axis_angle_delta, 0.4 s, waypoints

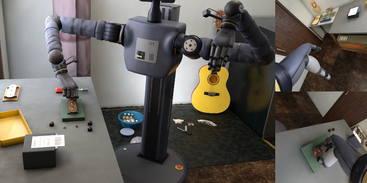R 434 -237 37, 0 0 -100, 34 94 0, 2, tips 18 34 106, 18 57 108, 7 45 63, -10 43 56, -22 42 51. L 374 410 345, 0 0 -100, -100 0 0, 96, tips 15 12 123, 21 -106 124, 4 -106 125, -13 -107 122, -28 -104 102. Camera 1607 669 740, -83 -39 -40, -45 89 6

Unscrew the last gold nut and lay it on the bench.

right position: -0.1 0.1 -0.1; rotation: 0.00 0.00 1.00 44.4; gripper: 0.1; thumb: 0.0 0.6 -0.2; index: 0.1 -0.7 -0.3; middle: 0.0 0.0 0.0; ring: 0.0 0.0 0.0; little: 0.0 0.0 0.0
left position: 0.0 0.0 0.0; rotation: -0.07 0.13 0.99 0.2
